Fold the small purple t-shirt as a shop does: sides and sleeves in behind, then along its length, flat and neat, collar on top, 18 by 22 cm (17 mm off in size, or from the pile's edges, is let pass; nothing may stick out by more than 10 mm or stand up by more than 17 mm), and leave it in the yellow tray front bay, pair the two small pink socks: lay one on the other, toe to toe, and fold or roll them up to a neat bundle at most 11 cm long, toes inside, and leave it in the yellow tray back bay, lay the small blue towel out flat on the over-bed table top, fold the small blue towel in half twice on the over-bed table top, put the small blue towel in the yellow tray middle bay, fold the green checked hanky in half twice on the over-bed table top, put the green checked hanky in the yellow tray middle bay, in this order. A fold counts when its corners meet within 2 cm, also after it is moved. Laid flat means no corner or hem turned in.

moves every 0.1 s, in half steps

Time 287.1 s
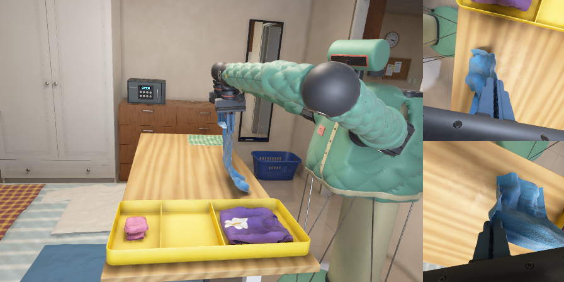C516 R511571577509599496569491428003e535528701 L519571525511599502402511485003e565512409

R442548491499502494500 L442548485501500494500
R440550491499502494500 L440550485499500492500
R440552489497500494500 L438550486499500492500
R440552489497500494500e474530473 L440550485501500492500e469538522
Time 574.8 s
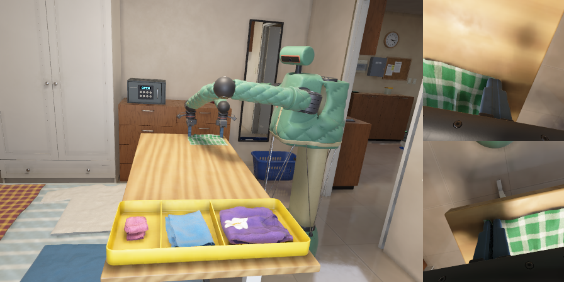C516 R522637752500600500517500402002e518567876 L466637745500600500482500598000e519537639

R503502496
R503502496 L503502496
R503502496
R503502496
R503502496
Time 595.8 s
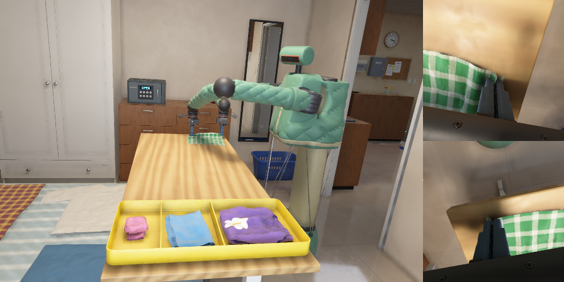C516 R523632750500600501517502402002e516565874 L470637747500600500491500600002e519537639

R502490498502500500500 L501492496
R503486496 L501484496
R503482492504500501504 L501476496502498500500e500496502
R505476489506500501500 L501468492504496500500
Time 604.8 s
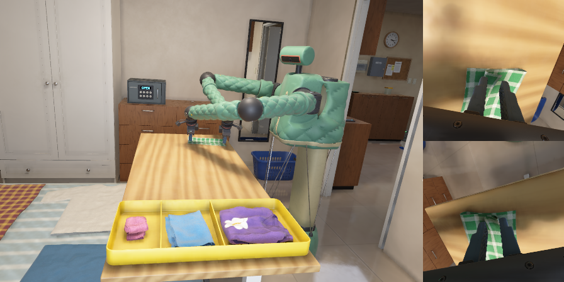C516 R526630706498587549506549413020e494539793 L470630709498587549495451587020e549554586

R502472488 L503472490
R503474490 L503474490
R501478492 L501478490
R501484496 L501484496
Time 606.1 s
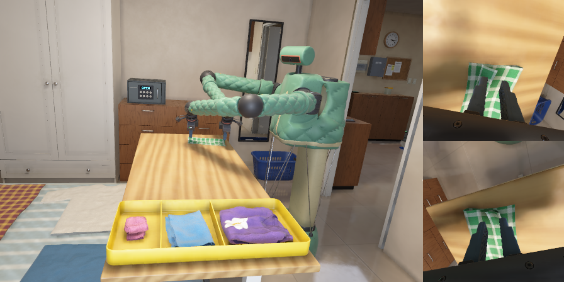C516 R525625705498591542505542410020e495537796 L470625708498591542495458590020e548550587

R501502524482500498500 L500500516482500498500e467478538
R501502524480500501500 L500500518480500501500e463474545
R501500522480500501500 L502500516478502501500e465474545
R501500522480500499500 L502500516480502499500
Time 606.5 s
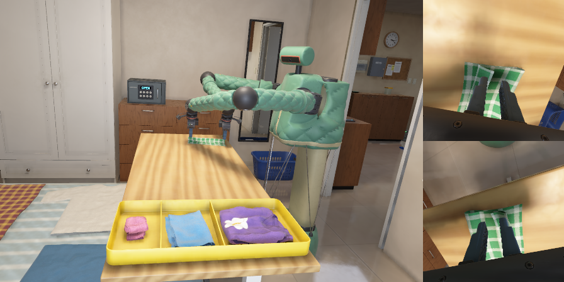C516 R525626710498596529505529404020e495539809 L470626711499596528496472596020e542543594

R501500522480502499500 L500498516480500499500
R501502524480502499500 L500502518480500499500
R501502524480500499500 L502500518480500501500
R501502524480500499500e511522569 L502500518478500501500
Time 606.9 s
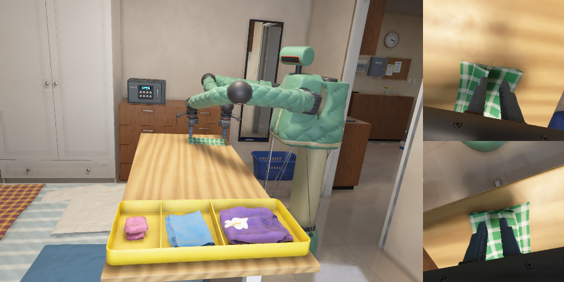C516 R525627715500599514505514401020e496543824 L470627714499599514495486599020e536537603

R501500522480500501500e512518567 L502500516480502499500
R501500520482502500500e513518559 L502500516484502498500
R502502516488502500500 L501500512486500500500
R501500508492500499500 L501498506490500501500
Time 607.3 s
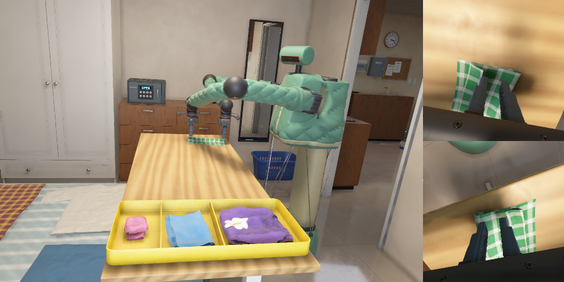C516 R525628719500600502504502400020e499545836 L470627717500600501496499600020e532533612

R502498504 L502498504494500501500
R502498502498500500500
hold
hold
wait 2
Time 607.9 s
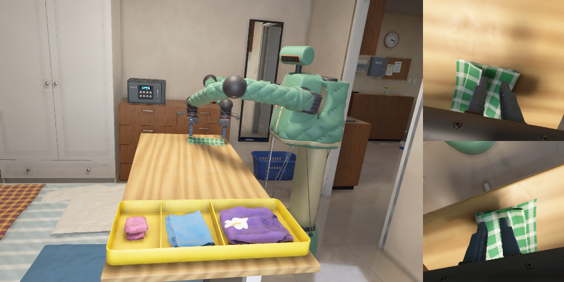C516 R525628719500600500504500400020e500546839 L470628718500600500496500600020e530532614

hold
R502496498 L502498498
hold
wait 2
R503498496498500500526 L504496498498500500526
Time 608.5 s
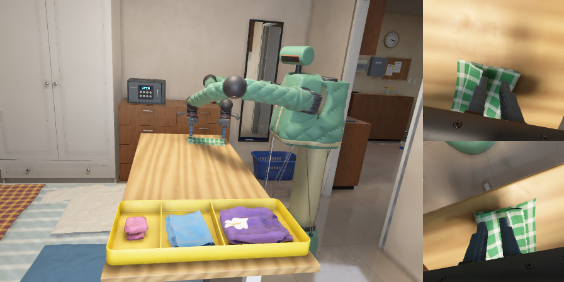C516 R525627719500600500504500400020e500546839 L470628717500600500496500600020e531532614

R503498492496500500500 L503496494496500500500
R500498486492500499500 L503498490492500499500
R500498482488500500500 L502498484488500500500
R501500478482500500500 L501498480484500500500
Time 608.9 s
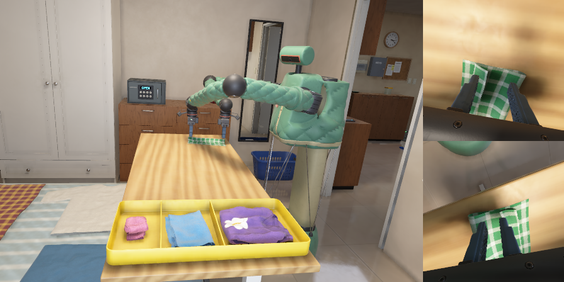C516 R525627716500600495504495400028e500548839 L470628715500600494496506600046e530530615

R501500474478500499500 L501496480480500501500
R501500474478500499500 L501498480478500499500e484486536
R501500480478498501500 L502500482478500499500
R500502486478498501500 L500502488478500499500
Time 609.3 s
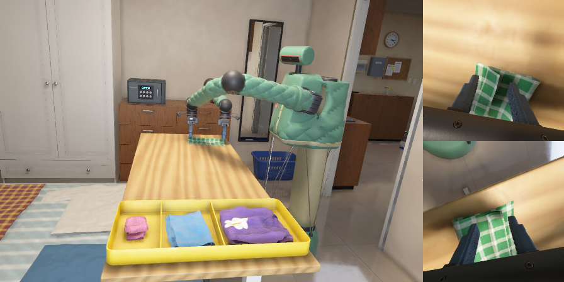C516 R524628711501598478505478402046e501554844 L470628710501598479496521598046e528526621

R500504488478500499500 L501504490478498499500
R503514492482500498500 L501512494480498501500
R501520496486500500500 L503518496486500500500
R504520498490500499500 L504516498490500499500
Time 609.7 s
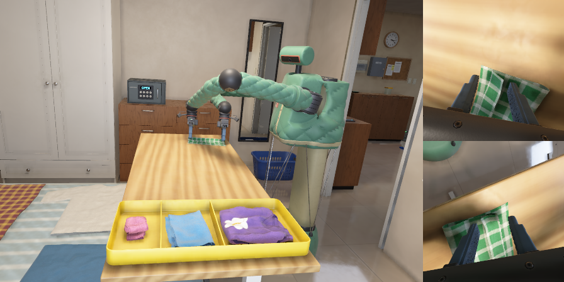C516 R524631709502594465505465406046e504561851 L470631709501594465496535594046e525525628

R504512498494500501500 L503512496
R504504498 L502504498498500500500
hold
hold
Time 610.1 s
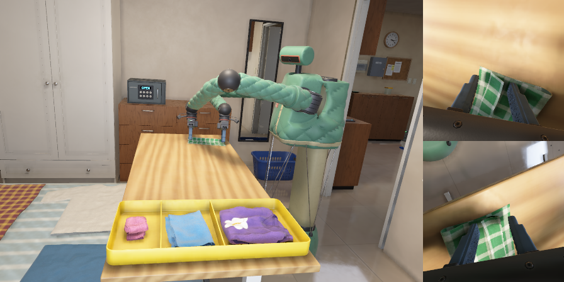C516 R524633709501593463505463407046e504564852 L470633709502593462495538593046e524526630

hold
R501498494 L503496494
R502498488 L502498488e498504502
R504498485 L502498486e500504498
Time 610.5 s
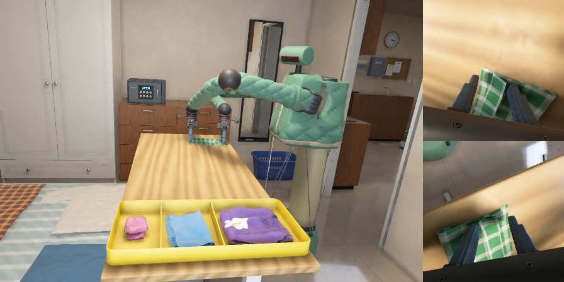C516 R524633708502593463505463407046e504564851 L470633707502593462496538593046e525525629

R502498488 L502496488
R503494490 L503494490
R503492492 L503490490
R503490492 L503488490
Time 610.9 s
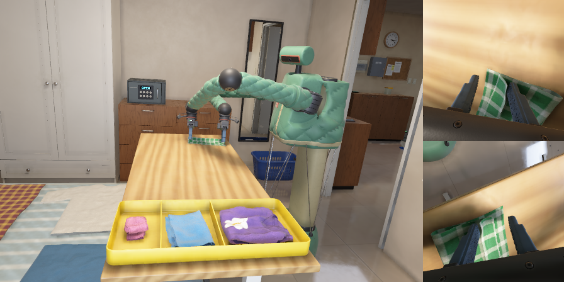C516 R524632706502593463505463407046e503564849 L470632705502593463495537593046e525524627

R503490490e495494493 L503488490
R502488488 L503488490
R502488488502500500500 L504488487502500502500
R502490486504500500500 L504490487506500501500
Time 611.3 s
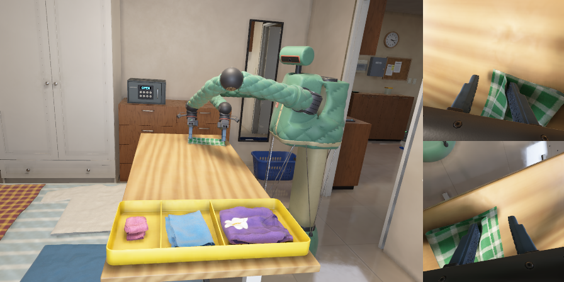C516 R524630704502593464505463407046e502561846 L470630703501593464495536593046e527523625

R504492485506500501500 L502492486506500499500
R504494483508500501500 L502494486508500499500
R502496486510500501500 L502496488510500501500
R502498486512500500500 L502498488510500501500
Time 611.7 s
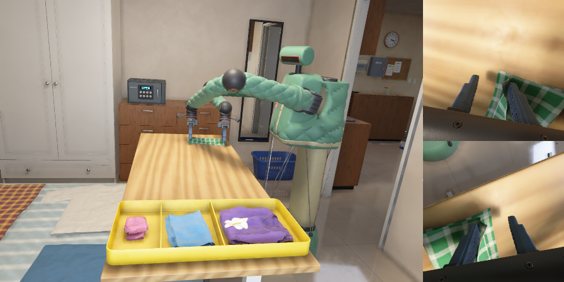C516 R525630701501595470505470405046e500559839 L470630700501595470495530595046e530524619

R504498485512500500500 L502500488510500501500
L503500494508500501500
hold
hold
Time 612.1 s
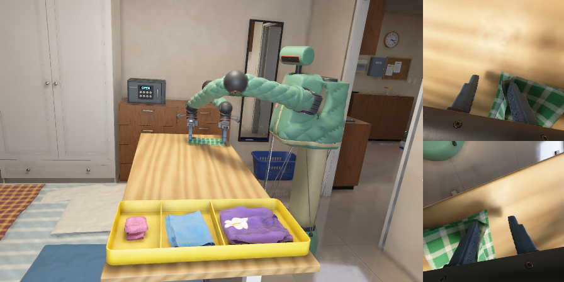C516 R525630699501597474505474404046e498557834 L470630699501597474495526597046e531526615

hold
hold
hold
hold
R501502494508500501500 L501500496506502501500
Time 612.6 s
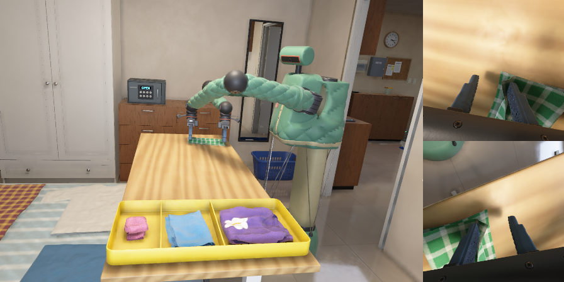C516 R525630699501596474505474404046e498557834 L470630699501597474495526596046e532526615

R503508490514502500500 L503506490514502500500e511520472
R504510485518502502500 L502510486518500500500
R502508488516500502500 L503508490516500502500
R503508492516500500500 L503510494516500502500
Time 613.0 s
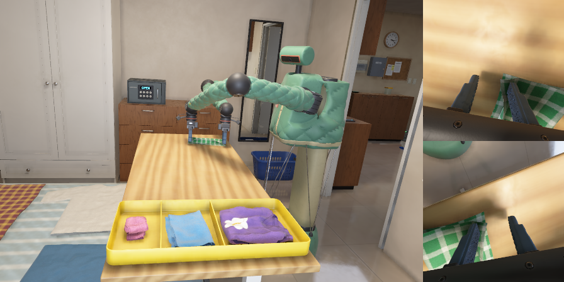C516 R525632697500599485504485401046e496555825 L471632697500599485496515599046e535529608

R501510496516500500500 L501510496516500500500
R502510498514500500500 L502510498514500500500
R502508498512500500500 L502508498510500501500
R502506500508500501500 L502508500508500501500
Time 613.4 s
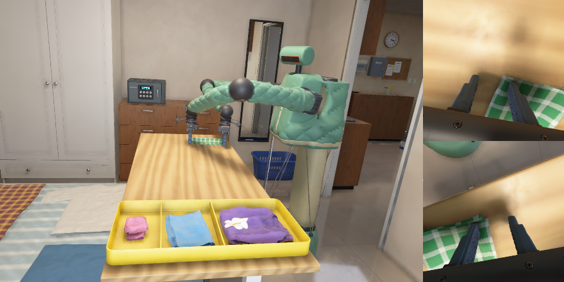C516 R525635695501600496504496400046e494553816 L470635696500600495496505600046e538534602

R502506500506500501500 L502506502508500501500
R500506502504500501500 L502506502
R500504502504500501500 L502504502504500500500
hold
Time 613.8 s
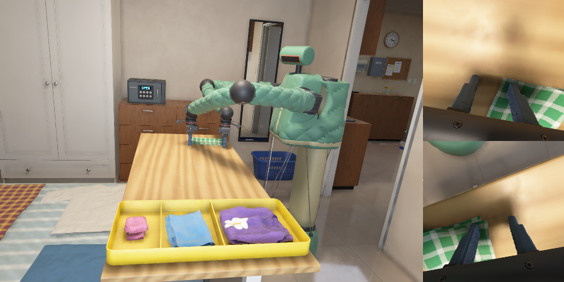C516 R525636695500600500504500400046e494553813 L471637695500600500496500600046e539536599

R502498502500500500500
hold
hold
hold
hold
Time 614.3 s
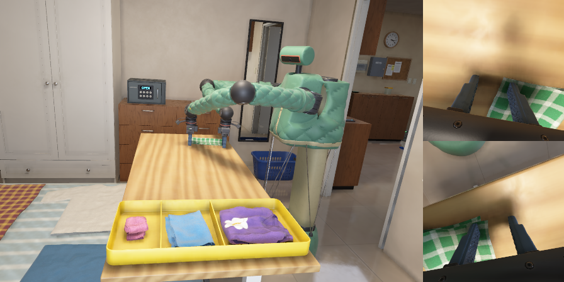C516 R525636695500600500504500400046e494553813 L471637695500600501496499600046e539536599

R504498503 L502498504
R507498507 L503498506
R507498509 L503498508
R507498509 L503498508
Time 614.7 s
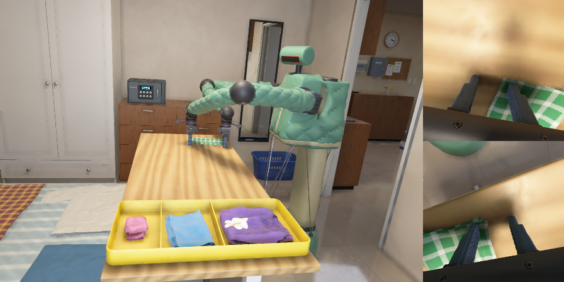C516 R526636696500600500504500400046e494553814 L471637696500600501496500600046e539536599

R507498507 L503498506
R505498505 L503498506
R505498505
hold
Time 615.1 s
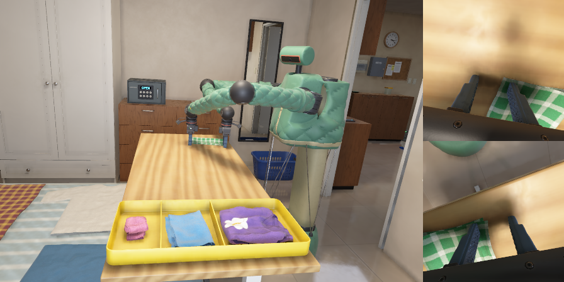C516 R527636697500600500504500400046e494553815 L471637697500600500496500600046e539536600

hold
hold
R502496502500500500512 L500492504
R502490502 L500486504
R502482502 L502474502e495492509
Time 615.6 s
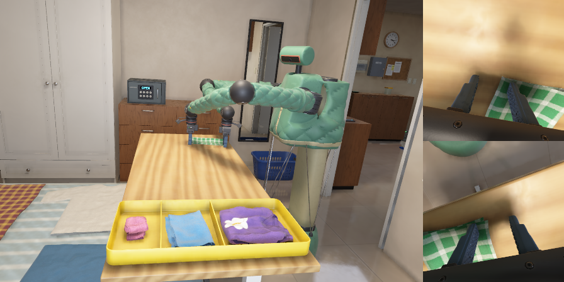C516 R527635697500600500504500400058e494553815 L471635697500600500496500600046e539536600

R500476504 L502460502e499482506
R493474511 L500446502498494500500
R486476518e503488524 L500444502500488500500
R477482523 L497452504500482500500
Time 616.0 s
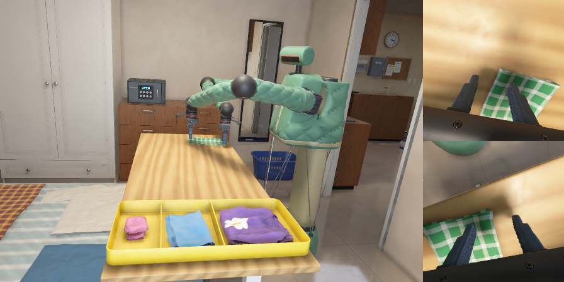C516 R524630700500600500504500400058e495549818 L471624697500600500490500599046e540530599

R473488528 L496466502500478500500
R471494530500498500500 L494474503500478500500
R471496530 L494480503500478500500
R472498532 L497484504500478500500
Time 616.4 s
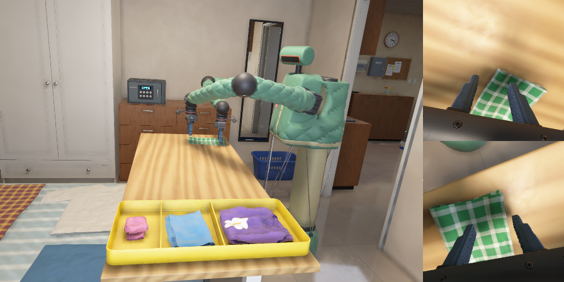C516 R517630706500600500505500400058e496548825 L469620697500600500473500596046e541527600

R474500532 L499488504498478500500e490500513
R473506530 L499490504498478500500e490500513
R475512527 L497492504500478500500e490502513
R481514525 L497496504500480500500
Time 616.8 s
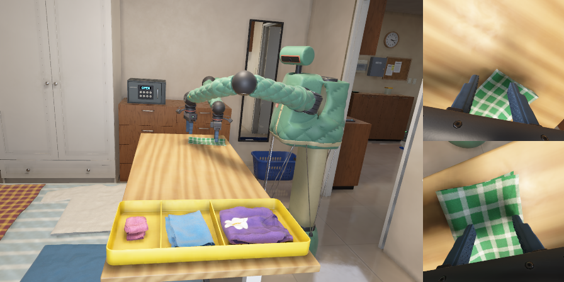C516 R512632712500600500505500400058e498549832 L468619698500600500458500591046e540526601

R486512518 L498496502500486500500
R493508511 L500496502500492500500
R497504506 L500496500500494500500
hold
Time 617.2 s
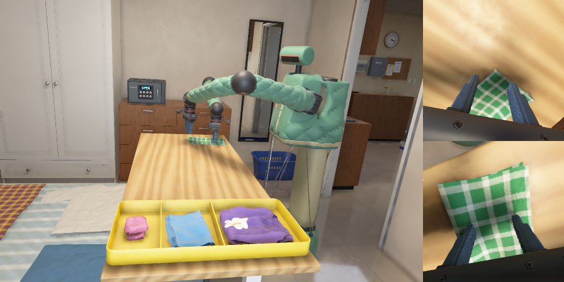C516 R510634714500600500505500400058e498550835 L468618698500600500452500588046e540525601

hold
hold
R502502500
R502508500
R502508502
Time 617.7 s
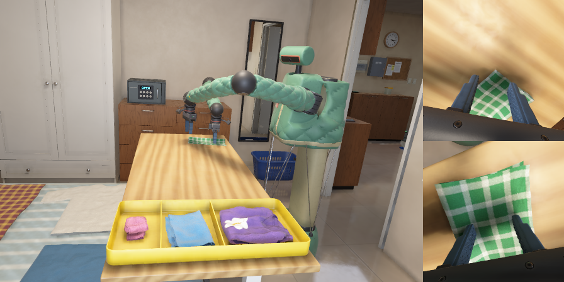C516 R510635714500600500505500400058e498551835 L468618698500600500452500588046e540525601

R502504502
R502504502
hold
R502502500
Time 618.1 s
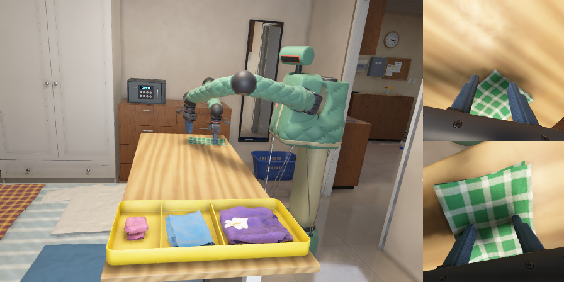C516 R510636714500600500505500400058e498552835 L468618698500600500452500588046e540525601

hold
R504502501
R506502503
R510502503500498500500
R517502504500496500500
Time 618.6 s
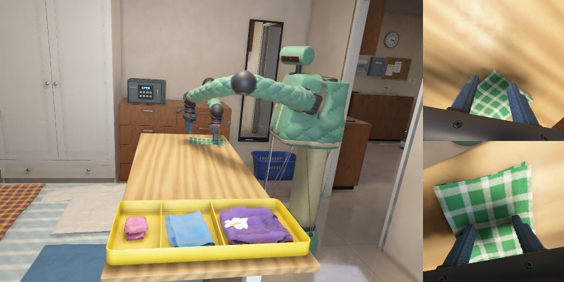C516 R511636714500600500506500400058e498552836 L468618698500600500452500588046e540525601

R519502504
R519502504502496500500
R515502504
R510502503
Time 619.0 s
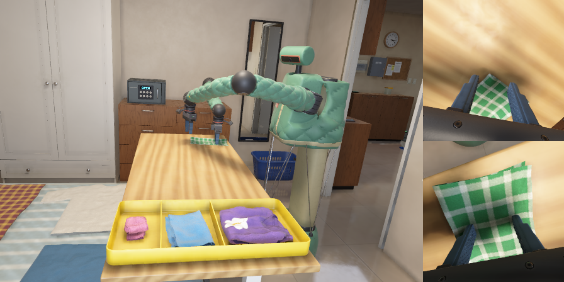C516 R514636714500600500508500400058e498552835 L468618698500600500452500588046e540525601

hold
hold
hold
R506500503500498500500
R508500503
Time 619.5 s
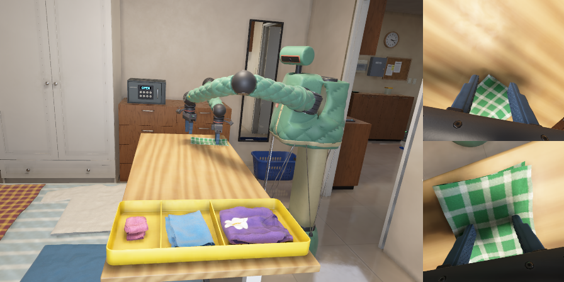C516 R514636714500600500509500400058e498552836 L468618698500600500452500588046e540525601

R512500502
R517500504502498500500e497504494
R523500505502496500500e500500496
R527502505500494500500e499504494
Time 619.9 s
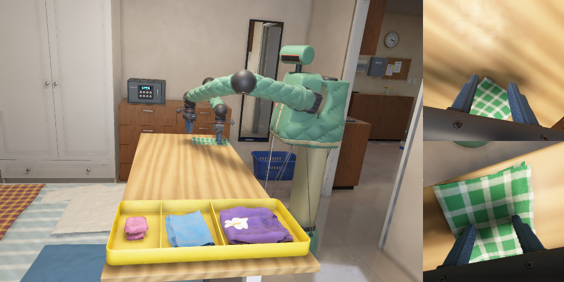C516 R517636715500600500510500401058e498551835 L467618698500600500452500588046e540525601

R527500505500494500500
R525500505
R523500505500496498500
R519500504
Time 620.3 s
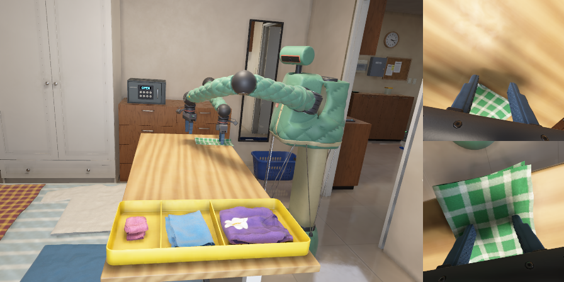C516 R522636716500600499514500401058e498551835 L468618698500600500452500588046e540525601

R514500502502496500500
R510500501
R506500501
hold
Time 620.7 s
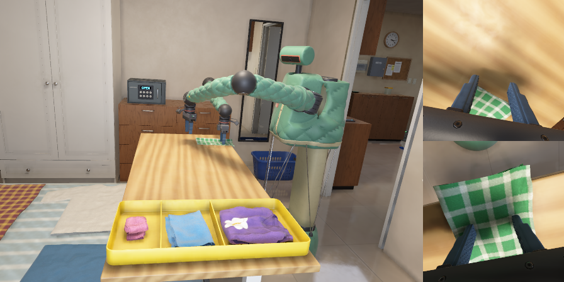C516 R524636716500600500515500401058e498551835 L468618698500600500452500588046e540525601

hold
R502492502500500500490 L504496500500498500496
R502480502500500500490 L506494499502494500500
R502460502500502500490 L510492497504490501500
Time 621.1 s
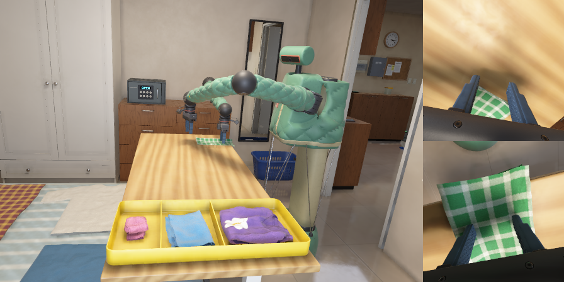C516 R524634716500600500515500401049e498551835 L468618698500600501449499586042e541525601

R500444504500504498500 L513490492506486501500
R495444509496514497494 L517486490508480501500
R492456515493526493500 L521486489510476501500
R490470517491534491500e516502546 L521486491510474501500e517506478
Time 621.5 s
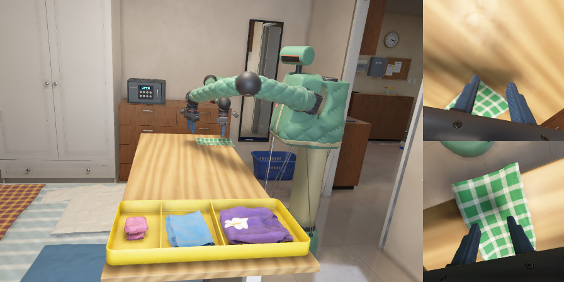C516 R522624718504600496501496400042e500547841 L472616695499600507437494577042e545526595

R486478518489534491500 L521488489510474501500e519506475
R486484518489532493500 L521488491510476503500e519510475
R488488518487534494500 L523490493513476504500e523514471
R490490515487534496500 L524492495513476504500e523516471
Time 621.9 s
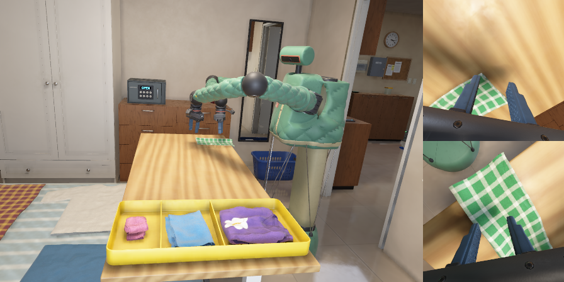C516 R519621722506599485475488404042e504548852 L476614693494599515424486563042e551526588

R488490514488532498500 L524492495513476506500e521514475
R488492514488532498500 L524494497513476506500e521510477
R488494514486532498500 L522496499511476509500
R487494510486532500500 L522496501511476509500
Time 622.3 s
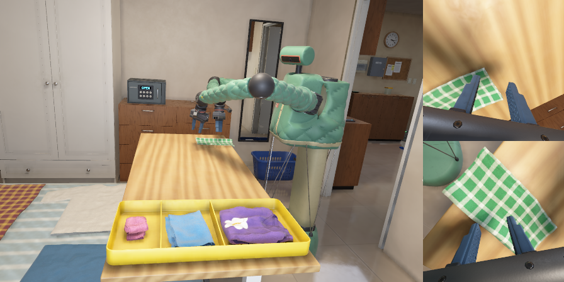C516 R516620724503597475452479415042e509550862 L481613693485596522415476546042e558526581

R485496506484532502500 L525498503511478511500
R486496502484530504500 L525498505511478511500
R486498500485532506500 L525500507510478513500
R484498500485532508500 L525502505510478515500
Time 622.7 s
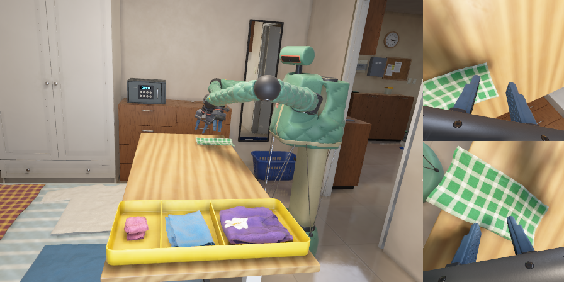C516 R512619725493593464435468431042e513554869 L485614694472592526411465529042e563528576

R484498500483530510500 L525504505510478515500
R480498501483530512500e510520517 L527506507508480515500e505516493
R480498499486530514500 L527508509508480517500e505518493
R480500499486528514500 L526508511508480517500e505528489
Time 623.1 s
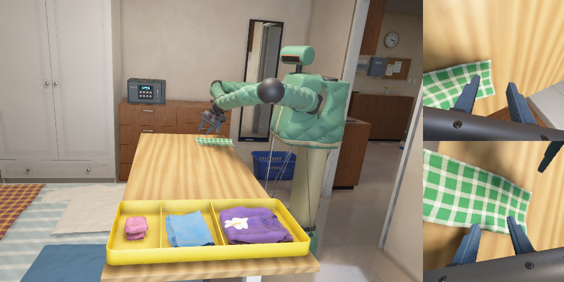C516 R508620724475587457425455452042e515558872 L491616695457586527413453512042e567531572

R480502499486528516500 L528510511506482519500
R478500499488528518500 L526508511504482520500
R477502497488526520500 L526512513504482520500
R475502497491526521500 L528514515503482522500
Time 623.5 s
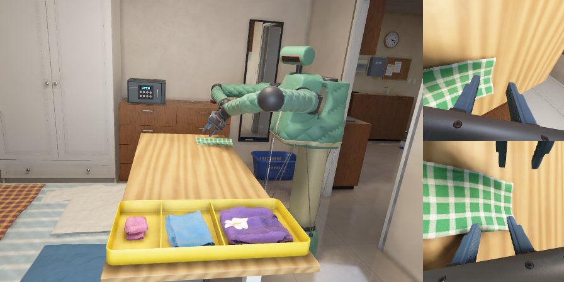C516 R502620724455578456424441472042e516566873 L496618697442578523420440498042e568539571

R477504497491526521500e491534479 L526514517503484522500
R481502496492524519500 L522512515502486518500
R486500498494518515500 L518508512502488514500
R490500499497512510500 L513504508499492510500
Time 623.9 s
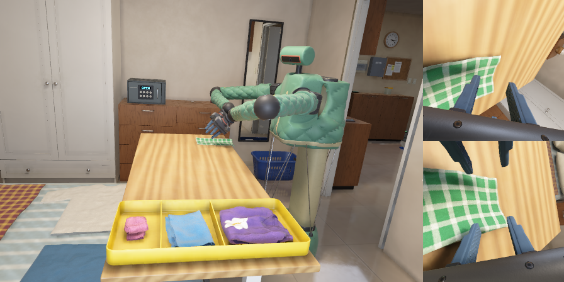C516 R498621723440570461429431487042e514572869 L501621700430570518428431490042e564549572

R496500500499506506500 L509502507499496506500
L504500503500498504500
R502498500500500502500
R502498500
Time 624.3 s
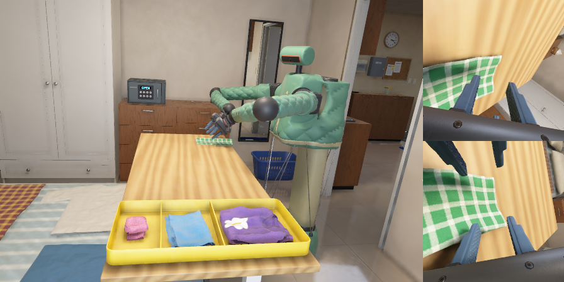C516 R498622723437568462430429489042e513573868 L501622701429568517430429489042e563551573

hold
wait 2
L502498504
hold
hold
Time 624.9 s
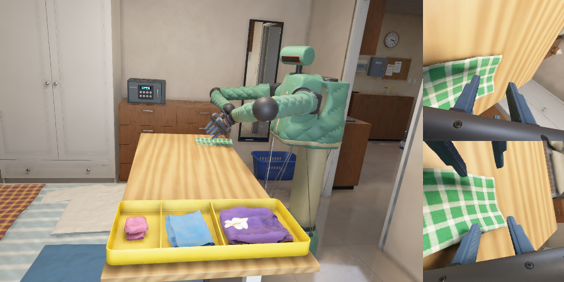C516 R497622723437568462430429489042e513573867 L501622701429568517430429489042e563551573

hold
B497500500
B487501500
B473503500
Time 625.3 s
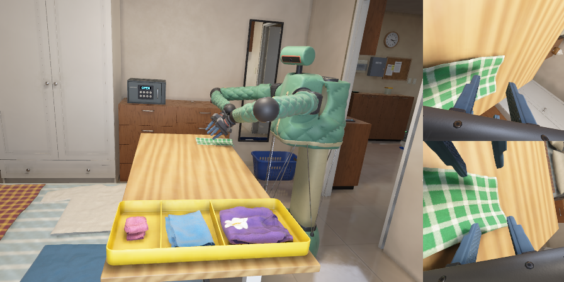C516 R500622723438569462430430489042e516573868 L504622701429568517430430489042e565551573

B459504500
B449504500
B443505500
B440506500
